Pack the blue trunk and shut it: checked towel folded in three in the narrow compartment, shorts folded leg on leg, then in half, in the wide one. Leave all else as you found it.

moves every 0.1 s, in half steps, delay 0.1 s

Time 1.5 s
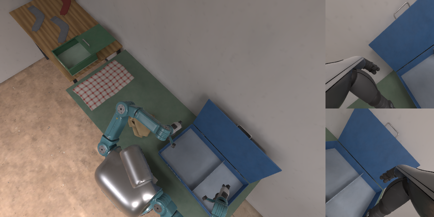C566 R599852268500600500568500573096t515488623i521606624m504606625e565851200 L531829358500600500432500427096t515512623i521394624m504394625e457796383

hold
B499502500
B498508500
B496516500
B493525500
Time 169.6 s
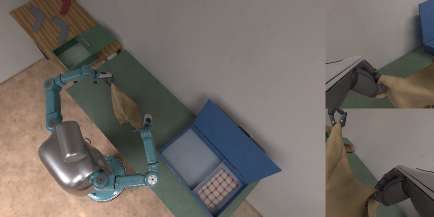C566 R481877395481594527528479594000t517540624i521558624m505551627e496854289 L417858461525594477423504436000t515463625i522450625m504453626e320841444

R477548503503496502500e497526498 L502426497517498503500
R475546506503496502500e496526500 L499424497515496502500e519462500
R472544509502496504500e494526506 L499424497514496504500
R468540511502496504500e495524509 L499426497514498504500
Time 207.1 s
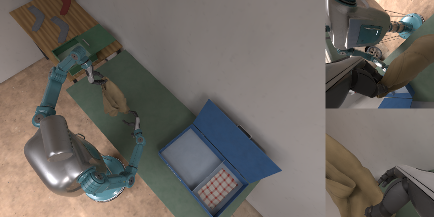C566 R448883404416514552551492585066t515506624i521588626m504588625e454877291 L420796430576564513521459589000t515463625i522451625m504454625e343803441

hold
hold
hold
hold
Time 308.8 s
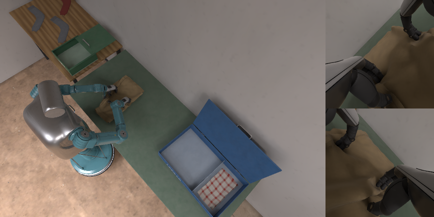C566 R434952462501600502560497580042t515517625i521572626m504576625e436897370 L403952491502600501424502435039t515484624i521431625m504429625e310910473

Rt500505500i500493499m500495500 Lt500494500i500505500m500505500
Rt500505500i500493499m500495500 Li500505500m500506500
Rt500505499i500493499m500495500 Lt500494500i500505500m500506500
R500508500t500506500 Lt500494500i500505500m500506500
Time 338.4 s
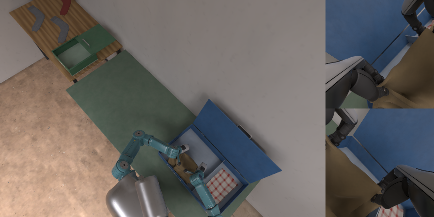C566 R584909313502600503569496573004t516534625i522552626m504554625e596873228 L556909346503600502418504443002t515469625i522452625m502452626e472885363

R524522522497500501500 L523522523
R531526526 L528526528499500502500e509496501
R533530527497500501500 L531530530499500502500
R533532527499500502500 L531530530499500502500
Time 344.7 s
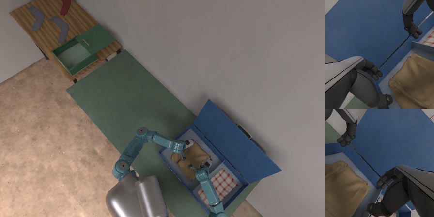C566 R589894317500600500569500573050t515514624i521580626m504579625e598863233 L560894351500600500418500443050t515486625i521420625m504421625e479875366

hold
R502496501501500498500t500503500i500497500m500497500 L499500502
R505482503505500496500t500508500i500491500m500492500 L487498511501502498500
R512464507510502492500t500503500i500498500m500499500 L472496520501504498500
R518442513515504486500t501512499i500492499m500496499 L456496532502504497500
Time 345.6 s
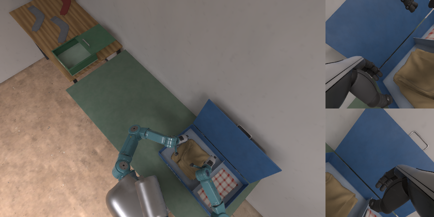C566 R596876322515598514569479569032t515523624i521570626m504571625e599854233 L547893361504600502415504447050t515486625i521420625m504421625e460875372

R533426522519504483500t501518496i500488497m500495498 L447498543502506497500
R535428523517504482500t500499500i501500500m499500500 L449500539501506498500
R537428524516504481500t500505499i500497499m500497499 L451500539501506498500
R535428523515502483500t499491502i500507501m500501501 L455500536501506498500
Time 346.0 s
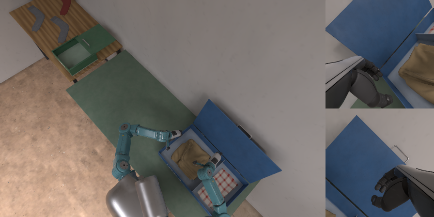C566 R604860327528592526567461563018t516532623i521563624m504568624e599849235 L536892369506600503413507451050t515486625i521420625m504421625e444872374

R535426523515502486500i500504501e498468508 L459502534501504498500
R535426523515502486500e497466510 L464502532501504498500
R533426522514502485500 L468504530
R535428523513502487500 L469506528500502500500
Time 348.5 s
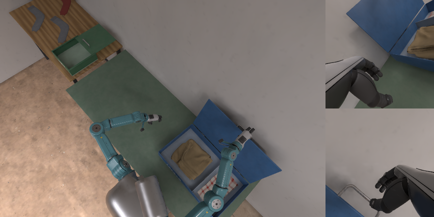C566 R645822358556567549551426544028t515525624i521568625m504568625e585834258 L501899400513599505407514465050t515486625i521420625m504421625e405847364

R506522510
R508522510
R512518512
R512514512
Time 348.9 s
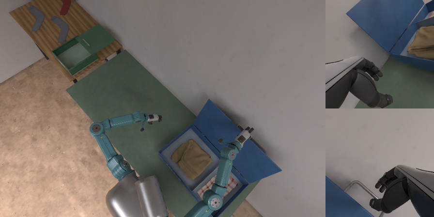C566 R647827360556567548551426544028t515525624i521568625m504568625e583836261 L501899400513599505407514465050t515486625i521420625m504421625e405847364

R509510508
R509506505
hold
hold
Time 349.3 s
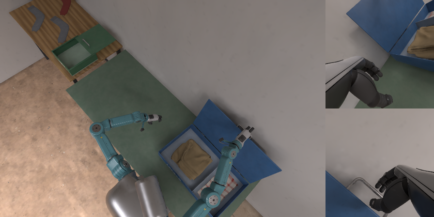C566 R649829361556567548551426544028t515525624i521568625m504568625e581835263 L501899400513599505407514465050t515486625i521420625m504421625e405847364

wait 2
Rt500502500i500497500m500498500
Rt500505500i500495500m500496500
Rm500495500
Ri500495500m500495500
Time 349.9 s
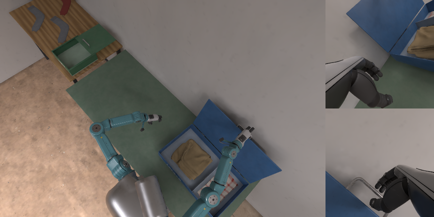C566 R649829361556567549551426544022t515528624i521565625m504566625e581835263 L501899400513599505407514465050t515486625i521420625m504421625e405847364

Rt500503500i500495500m500495500
Rt500503500i500495500m500495500
Rt500503500i500495500m500495500
Rt500504500i500495500m500495500
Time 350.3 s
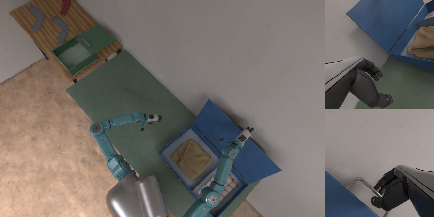C566 R649829361556567548551426544012t515532624i521560625m504560625e581835263 L501899400513599505407514465050t515486625i521420625m504421625e405847364

Rt500504500i500495500m500495500
Rt500504500i500494500m500495500
Rt500504500i500494500m500495500
Rt500502500i499498499m500500499
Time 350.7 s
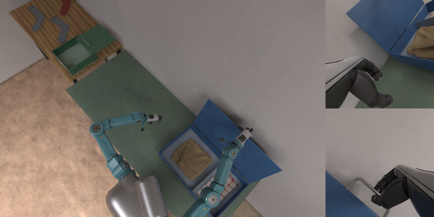C566 R649829361556567548551426544003t515535624i522554626m504554625e581835263 L501899400513599505407514465050t515486625i521420625m504421625e405847364

Rt501511496i499493496m500498498
Rt503522490i498486492m500495496
Rt504529486i499482489m500492496
Rt503526488i499484491
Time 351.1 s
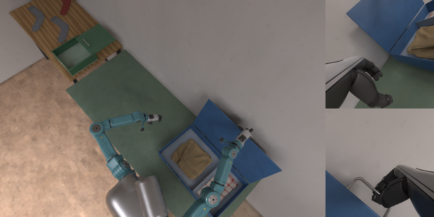C566 R649830361556567548551426544000t515540623i520550624m504551623e581836263 L501899401513599505407514465050t515486625i521420625m504421625e405847364

Ri500484492
R497492498
Rt503525488i499485493
Rm501496498
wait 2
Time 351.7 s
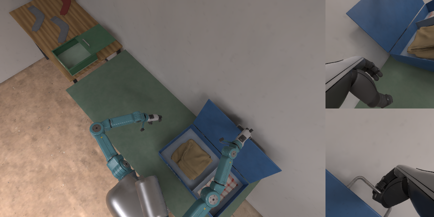C566 R649830361556567548551426544000t515540623i522548624m505548622e581836263 L501899401513599505407514465050t515486625i521420625m504421625e405847364

hold
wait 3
R488494493
R478492482
R469492474e539510454
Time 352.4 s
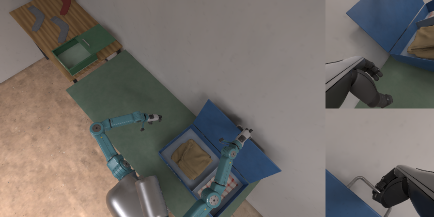C566 R647829360556567549551426543000t515540623i522548624m505548622e584837260 L501899401513599505407514465050t515486625i521420625m504421625e405847364

R463494469501500498500
R458496466
R459496464
R460498465500500500500m500495498
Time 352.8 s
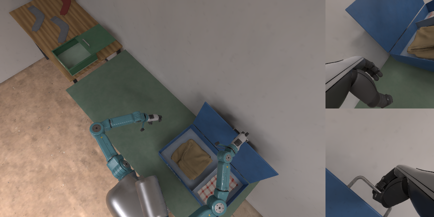C566 R639828353557566549550425543000t515541622i522548624m505548622e592840250 L501899400513599505407514465050t515486625i521420625m504421625e405848364

R460498465
R460496465500500500500
R460498465
R460500465e514504469
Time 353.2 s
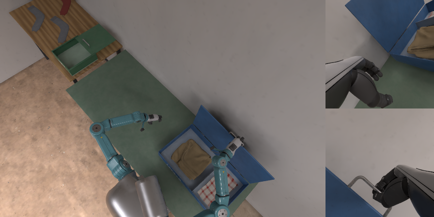C566 R631828346558565550549424542000t515541622i522548624m504547623e596843243 L501899401513599505407514465050t515486625i521420625m504421625e405848364

R460500465500500500500e513502470
R460502465e512504472
R462504466501500498500e511508474
R462504466e509508477
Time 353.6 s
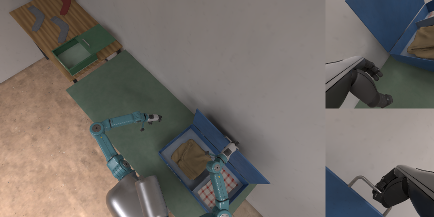C566 R623830339558564550549423542000t515541622i522548624m504547623e598845237 L501899401513599505407514465050t515486625i521420625m504421625e405847364

R462506466e508506479
R462506466e508506479
R462508466500500500500e507506481
R462510466501500498500e506508482
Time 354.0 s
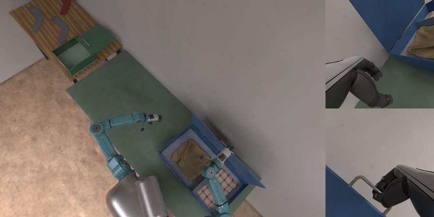C566 R615832332558564551548423541000t515541622i522548624m504547623e600846233 L501899401513599505407514465050t515486625i521420625m504421625e405848364

R462510466e505508484
R466510468e505506484
R469510470e504504486
R475508476500500500500e503502488
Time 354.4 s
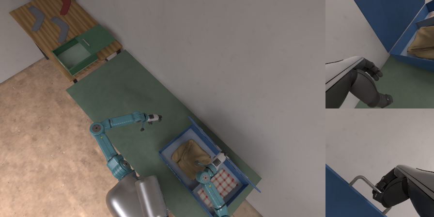C566 R607835326559563551548422541000t515541622i522548624m504547623e601848230 L501899401513599505407514465050t515486625i521420625m504421625e405847364

R482504483
R490500489
hold
hold
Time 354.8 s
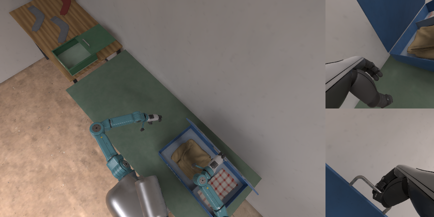C566 R605836324559563551548422541000t515541622i522548624m504547623e601849229 L501899401513599505407514465050t515486625i521420625m504421625e405847364

hold
B499500500
R501494498
R502494501 B498500500
R505494503 B496500500
R507494504 B495500500
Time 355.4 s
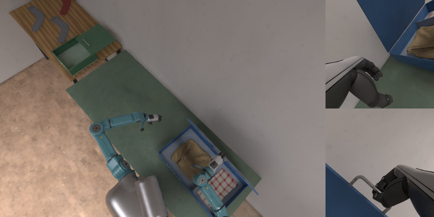C566 R605836324559563551548422541000t515541622i522548624m504547622e600849229 L501899400513599505407514465050t515486625i521420625m504421625e405847364

R507494504 B494500500
R509494505 B493500500
R511494509 B492500500
R513494510 B491500500
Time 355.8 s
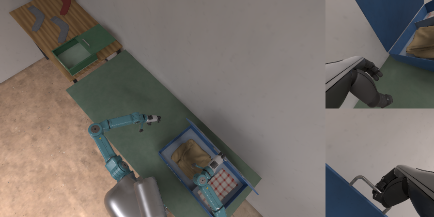C566 R605836324559563551548422541000t515541622i522548624m504547622e597849228 L498899398513599505407514465050t515486625i521420625m504421625e402847362

R514494511 B490500500
R514494511 B489500500
R516494512 B489500500
R517494515 B488500500
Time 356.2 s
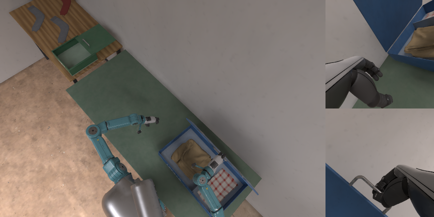C566 R605836324559563551548422541000t515541622i522548624m504547622e594849226 L495899395513599505407514465050t515486625i521420625m504421625e399847359

R520494517 B487500500
R520494517 B486500500
R520494517 B485500500
R522494518e499492506 B485500500
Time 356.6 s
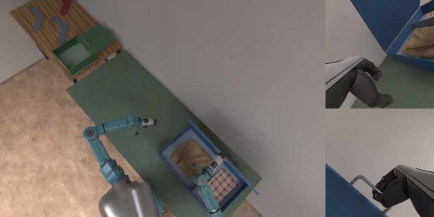C566 R605836324559563551548422541000t515541622i522548624m504547622e588850224 L490899391513599505407514465050t515486625i521420625m504421625e394847355

R524494519e499492506 B484500500
R524494519e498494508 B484500500
R524494519e497496510 B484500500
R524494522e495496516 B484500500
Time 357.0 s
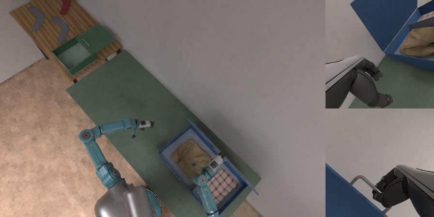C566 R605836324559563551548422541000t515541622i522548624m504547622e582849221 L485899387513599505407514465050t515486625i521420625m504421625e389847350

R524494522e494496518 B483500500
R525494520e495496513 B483500500
R524494519t503525488i497484492e495494513 B483500500
R524494519e495494513 B483500500
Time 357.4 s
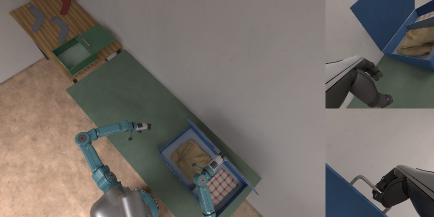C566 R605836324559563551548422541000t515541622i522548624m504547622e575848220 L479899382513599505407514465050t515486625i521420625m504421625e383847345

R524494519m500496498e494496515 B484500500
R524494519i497483491e493494516 B484500500
R524494519e493492516 B484500500
R524494519e491492518 B485500500
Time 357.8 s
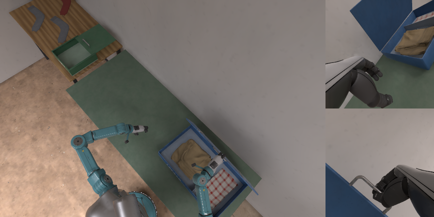C566 R605836324559563551548422541000t515541622i522548624m504546622e568847219 L474899377513599505407514465050t515486625i521420625m504421625e377847340

R522494518e491494518 B485500500
R522494518e490494520 B486500500
R519494516e491494515 B487500500
R519494516e491492515 B487500500
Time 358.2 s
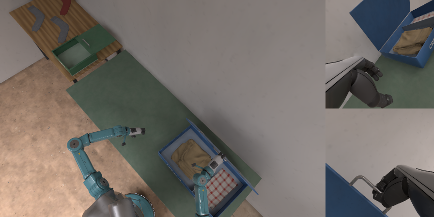C566 R605836324559563551548422541000t515541622i521548624m504546622e562846219 L469899373513599505407514465050t515486625i521420625m504421625e373847336

R517494515e491492515 B488500500
R516494512e491492515 B489500500
R514494511e491494515 B490500500
R513494510e492492514 B490500500
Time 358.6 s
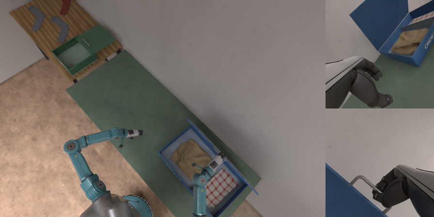C566 R605836324559563551548422541000t515541622i521548624m504546622e556845219 L465899370513599505407514465050t515486625i521420625m504421625e369847333

R511494509e491494511 B491500500
R509494508t503525489i497482491m501496498e492490509 B493500500
R509494505 B494500500
R507494504 B495500500
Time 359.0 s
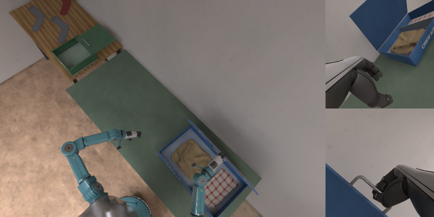C566 R605836324559563551548422541000t515541623i521548624m504546623e551844220 L462899367513599505408514465050t515486625i521420625m504421625e366847331

R503494502 B496500500
R502494501t503526488i497481490m500495497 B497500500
hold
R499494497
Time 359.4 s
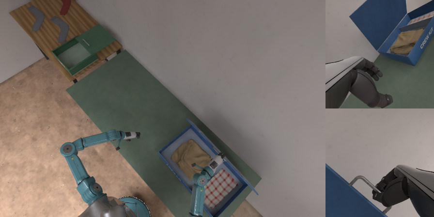C566 R605836324559563551548422541000t515541623i521548624m504546623e550843220 L461899366513599505407514465050t515486625i521420625m504421625e365847330

hold
hold
R489500491
R482504483
R473510475501500498500
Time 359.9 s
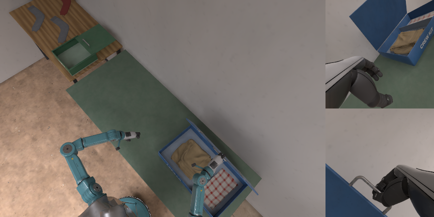C566 R604837323559563551548422541000t515541623i521548624m504546623e551845218 L461899366513599505407514465050t515486625i521420625m504421625e365847330

R467514469i497480489
R464516467
R464518467
R464518467501500498500
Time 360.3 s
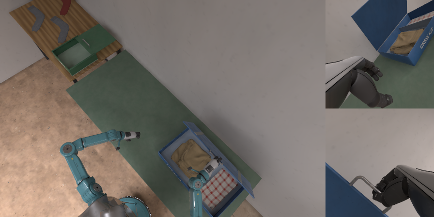C566 R597841317560562551547422540000t515541623i521548624m504546623e555850211 L461899366513599505407514465050t515486625i521420625m504421625e365847330

R466518468e514516469
R466520468e512516472
R466520468500498500500e510518471
R467522469e509518473
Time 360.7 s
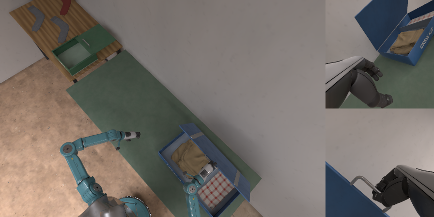C566 R590846312560561552547421540000t515540623i521547624m504546623e557855205 L461899366513599505407514465050t515486625i521420625m504421625e365847330

R467522469501500498500e508518475
R467524469e506520478
R469524470e504518477
R469524470e503518479
